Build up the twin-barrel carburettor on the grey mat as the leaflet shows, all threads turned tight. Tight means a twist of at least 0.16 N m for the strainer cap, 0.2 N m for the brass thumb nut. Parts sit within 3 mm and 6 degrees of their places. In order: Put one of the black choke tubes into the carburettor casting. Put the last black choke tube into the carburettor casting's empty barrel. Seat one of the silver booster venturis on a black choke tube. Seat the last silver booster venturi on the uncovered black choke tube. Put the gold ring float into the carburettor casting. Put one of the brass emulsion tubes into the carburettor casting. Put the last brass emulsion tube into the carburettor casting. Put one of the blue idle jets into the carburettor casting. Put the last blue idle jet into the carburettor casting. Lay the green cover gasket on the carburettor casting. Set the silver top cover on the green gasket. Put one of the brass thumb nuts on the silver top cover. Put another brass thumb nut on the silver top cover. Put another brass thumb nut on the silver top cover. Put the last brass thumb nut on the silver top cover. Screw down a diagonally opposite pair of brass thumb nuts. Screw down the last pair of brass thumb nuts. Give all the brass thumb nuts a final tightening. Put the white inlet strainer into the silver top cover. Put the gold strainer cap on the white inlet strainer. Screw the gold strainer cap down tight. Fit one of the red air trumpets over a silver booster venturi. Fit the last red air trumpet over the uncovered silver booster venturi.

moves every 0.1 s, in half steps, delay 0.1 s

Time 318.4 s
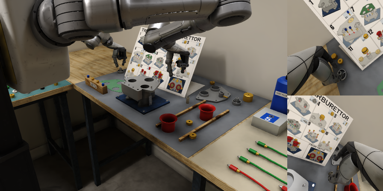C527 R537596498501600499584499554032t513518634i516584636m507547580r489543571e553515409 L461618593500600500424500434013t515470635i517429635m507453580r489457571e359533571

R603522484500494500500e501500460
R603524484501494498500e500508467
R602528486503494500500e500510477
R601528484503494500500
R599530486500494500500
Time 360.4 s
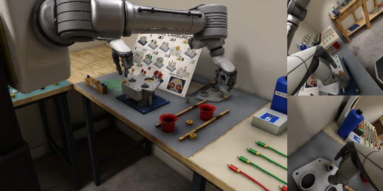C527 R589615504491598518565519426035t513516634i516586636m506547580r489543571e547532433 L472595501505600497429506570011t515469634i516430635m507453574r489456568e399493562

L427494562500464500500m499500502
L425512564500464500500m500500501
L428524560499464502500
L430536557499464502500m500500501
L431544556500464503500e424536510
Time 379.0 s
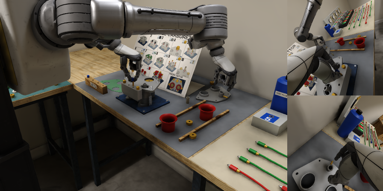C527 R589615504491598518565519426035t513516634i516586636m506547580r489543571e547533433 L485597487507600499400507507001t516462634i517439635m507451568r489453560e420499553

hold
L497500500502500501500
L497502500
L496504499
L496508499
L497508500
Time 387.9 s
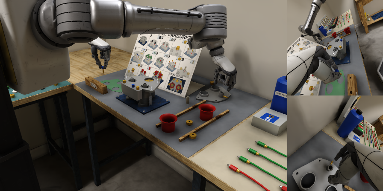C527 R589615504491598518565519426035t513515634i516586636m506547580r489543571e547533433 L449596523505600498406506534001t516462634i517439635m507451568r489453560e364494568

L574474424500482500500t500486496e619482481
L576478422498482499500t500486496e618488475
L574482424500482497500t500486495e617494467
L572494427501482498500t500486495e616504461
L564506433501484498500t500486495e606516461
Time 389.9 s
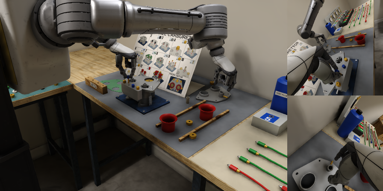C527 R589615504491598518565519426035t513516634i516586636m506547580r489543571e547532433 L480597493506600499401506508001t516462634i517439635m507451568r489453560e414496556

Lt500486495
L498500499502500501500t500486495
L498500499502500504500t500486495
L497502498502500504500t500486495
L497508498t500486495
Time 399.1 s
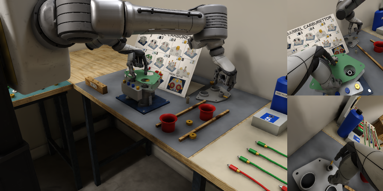C527 R589615504491598518565519426035t513515634i516586636m506547580r489543571e547532433 L493597498520596479429499430032t513482634i516417635m507452568r488453560e419509555

Lt501487498
Lt501487498
L496498499t501487498
Lt501487498
Lt501487498
Lt501487498
L496502499498500499500t501487498
L494506501t501487498
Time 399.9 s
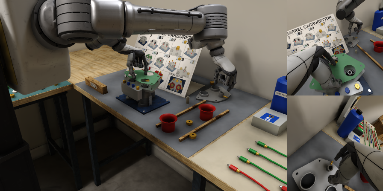C527 R589615504491598518565519426035t513516634i516586636m506547580r489543571e547532433 L493598498520596479429499430032t513482634i516417635m507452568r488453560e419509555

L494508501498502499500t501487498
L496508499t501487498
L496508499t501487498
L498506499t501487498
L498506499t501487498
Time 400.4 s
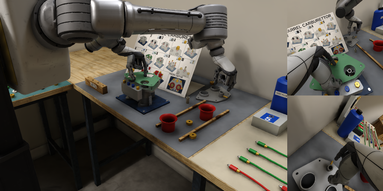C527 R589615504491598518565519426035t513516634i516586636m506547580r489543571e547533433 L492600498520595477428499431032t513482634i516417635m507452568r488453560e419512556

L497506500t501487498
Lt501487498
Lt501487498
Lt501487498
Lt501487498
L497500498t501487498
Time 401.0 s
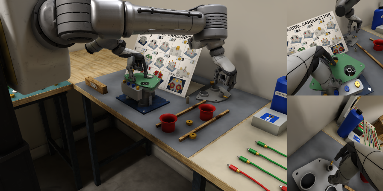C527 R589615504491598518565519426035t513516634i516586636m506547580r489543571e547532433 L492601498520595477428499431032t513482634i516417635m507452568r488453560e419513556

L497506498t501487498
L497514500t501487498
L497512500t501487498e503504500
Lt501487498e502502497
Re496498512 L498500499t501487498
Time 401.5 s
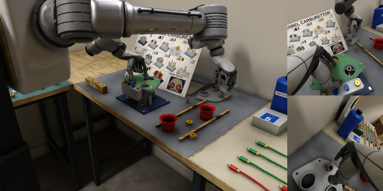C527 R589615504491598518565519426035t513516634i516586636m506547580r489543571e547532433 L492604498520595477428499431032t513482634i516417635m507452568r488453560e419515556

Lt501487498
Lt501487498
Lt500487498
Lt500487498
Rt500498501i501504501m500500505 Lt501487498
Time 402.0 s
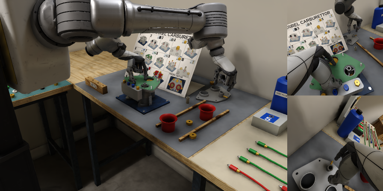C527 R589615504491598518565519426035t513515634i516586636m506547580r489543571e547532434 L492604498520595477428499431032t513482634i516417635m507452568r488453560e419515556

Rt498490501i504513501m499505524 Lt501487498
Rt497481500i505517500m499530546 Lt500487498
Rt497479498i506520498m500557546 Lt500487498
Rt498485498i506514498m501556527 Lt501487498
Rm501533507 Lt501487498
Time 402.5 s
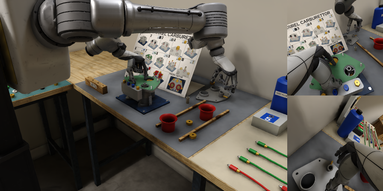C527 R589615504491598518565519426087t509495634i522608636m506588633r489543571e547532433 L492604498520595477428499431032t513482634i516417635m507452568r488453560e419515556

Rm501515500 Lt501487498
Rt500499500 Lt500487498
R496500499t500503501i500496501m500497500 Lt500487498
R497518500t501507501i500492501m500491500 Lt500491499i501509499m500500502r501502503
R498538499t502510500i500490500m500488500 Lt500498500i500502500m500502507r500501505
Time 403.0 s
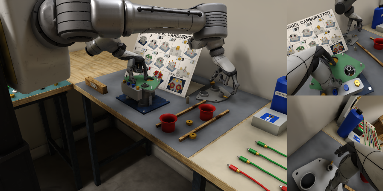C527 R589616504491598518565519426102t509492634i525610635m507609635r489543571e547532434 L492604498520595478428499431032t513482634i516417635m507452568r488453560e419515556

R498544499t502510500i500490500m500489500 Lt500502500i500497500m500501508r500503509
R497538498t501509500i500490500m500489500 Lt500503500i500496500m500500507r500501506
R497520498t501509500i500490500m500489500 Li500496500m500500506r500501505
R496504499t502510500i500490500m500489500 Lm500500504r500501503
Rt502510500i500490500m500490500
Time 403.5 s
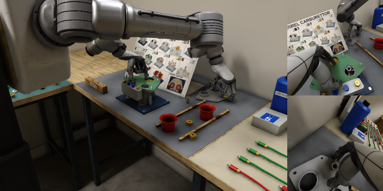C527 R589625503491598518565519426068t512508634i525592636m507591635r489543571e545538435 L493604498520595478428499431036t513485634i516413635m507453579r489456570e419515556

Rt502510500i500489500m500501500 L496494499
Rt502510500i500501500 L497474500
Rt502510500 L494452505502500501500
Rt500499500i500497500m500497500 L479448524504502505500e474440508
Rt499501499i500492499m500493499r500500498 L463454545505504506500e452436516
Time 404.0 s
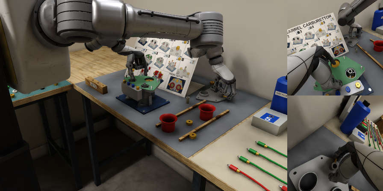C527 R589625504491598518565519426050t514523634i526588636m506590635r489543571e545538436 L492598499519596478428499431036t513485634i516413635m507453580r489457571e418511556

Rt500505499i499490499m500491499r500500497 L451464563508506506500e432444526
Rt500512498i499491499m500490499r500500497 L441472576509508507500e421450527
Rt500508499r500500497 L437478581511508509500e418456525
Rt500504500i500495500m501494500r500500497 L439482582511506509500e414460522
Rt499503500i500495500m501495500r500500497 L439484582511506509500e418464515
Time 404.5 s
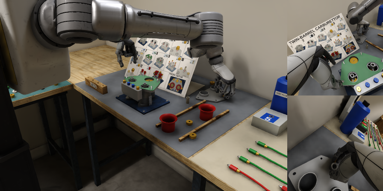C527 R589625504491598518565519426031t515530633i525575635m506578634r489543567e546538435 L477590518512598485424500435036t513485634i516413635m507453580r489457571e400496562

Rt500506499i500494499m500495499r500501497 L437484581511506509500e416466511
Rt500508498i499493499m500494499r500501497 L437486581511506509500e415470508
Rt500507498r500501497 L439490582511506509500e419476503
Rt499503500i500498500m500498500 L440490580511508509500e422478500
Rt499499501i500499500m500501501r500501499 L442492574509506507500e427484496
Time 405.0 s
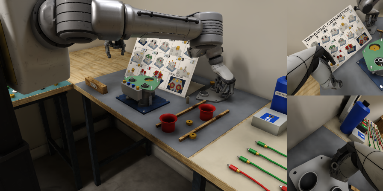C527 R589625504491598518565519426021t516533632i525569634m507571634r489545563e545538435 L462587539505600494421500439036t513485634i516413635m507453580r489457571e376487565

Rr500501501 L456496557508504506500e442502500
Rr500500502 L472504536506504505500e459518507
Rr500499503 L487506517
Rt500499500r500499503
Rr500499503 L498498499
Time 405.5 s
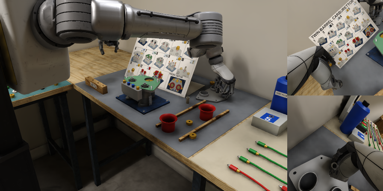C527 R589625504492598518565519426023t515532634i525569635m507572634r489545564e546538435 L452587553500600500418500443036t513485634i516413635m507453580r489457571e361488566

Ri500500501r500500503
hold
Rt500499500r500500502
R500500497 L500500497
Rt500498501i500505500m500502501r500499503 L501500496
Rt499496501i500508500m500504501r500499503
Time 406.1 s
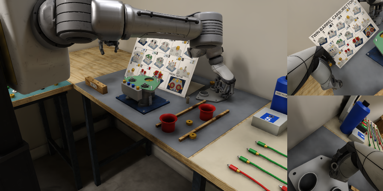C527 R589625504492598518565519426024t515530634i525569635m507572634r489544569e546538435 L452587553500600500418500443036t513485634i516413635m507453580r489457571e361488566

Ri500509500m500505501 L500498497
Rt500498500r500500501
Ri500504500m501503501
hold
Ri500501500
hold
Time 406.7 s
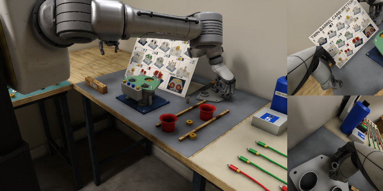C527 R589625504492598518565519426034t515526634i526577635m507576635r489543571e546538435 L452587553500600500418500443036t513485634i516413635m507453580r489457571e362488566

Ri501500500
Rt501504500i500498500m500496500
Rt501505500i500496500m500495500
Rt501505500i499496500m500494499
Rt501504500i499496500m500494499
Rt501504500i499495500m500494500
